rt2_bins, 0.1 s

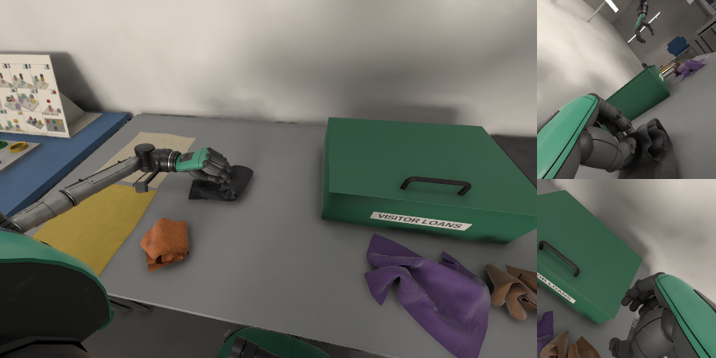R 427 -374 283, 0 0 -100, 98 21 0, 47, tips 15 16 124, 21 78 125, 4 78 125, -13 78 122, -27 80 109. L 467 292 46, 18 -67 -72, -18 70 -69, 0, tips 16 -44 122, 22 -59 126, 4 -57 124, -13 -52 122, -27 -54 109. Base. Head 19 40. Camera 141 28 479, 62 25 -74, 32 -95 -5

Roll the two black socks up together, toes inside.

0 128 128 128 128 128 128 131 128 128 128 128 128 128 128 128 128 128 128 128 128 128 128 127 128 127 131 129 128 255 127 132 130 128 126 128 128 126 129 128 127 128 128 126 128 128 128 128 128 128
